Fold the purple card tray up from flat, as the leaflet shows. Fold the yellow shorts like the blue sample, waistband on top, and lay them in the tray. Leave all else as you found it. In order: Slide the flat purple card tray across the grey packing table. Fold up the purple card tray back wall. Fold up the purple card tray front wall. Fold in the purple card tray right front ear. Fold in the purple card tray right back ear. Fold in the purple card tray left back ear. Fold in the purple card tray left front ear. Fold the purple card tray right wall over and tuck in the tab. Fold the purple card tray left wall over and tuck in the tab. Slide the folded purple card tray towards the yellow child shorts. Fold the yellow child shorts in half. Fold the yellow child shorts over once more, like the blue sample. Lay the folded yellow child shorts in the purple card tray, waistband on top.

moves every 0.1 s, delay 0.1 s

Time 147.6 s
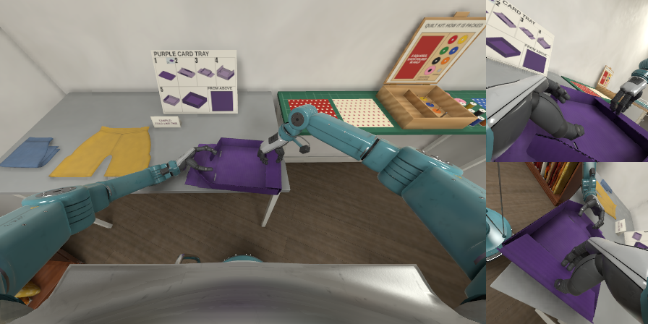C555 R529634345521598498403521510030t515525624i522570626m504570625e588573293 L467639349596528492487518403062t516491624i521415626m507414625e404586279 E500555

R506503500t500491500i500506499m499510500
R508503500t500486500i500514500m500518500
R507503500t500488500i500515500m500519500
R505502500i500510500m500517500
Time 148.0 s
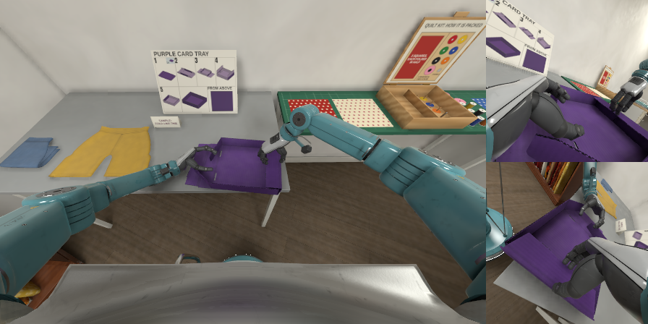C555 R531634345522598498403522510048t515515624i521579625m504578625e589573293 L467639349596528492487518403062t516491624i521415626m507413625e404586279 E500555

R505502500i500502500
R504500500m500498500
R503500500m500493500
R503500500
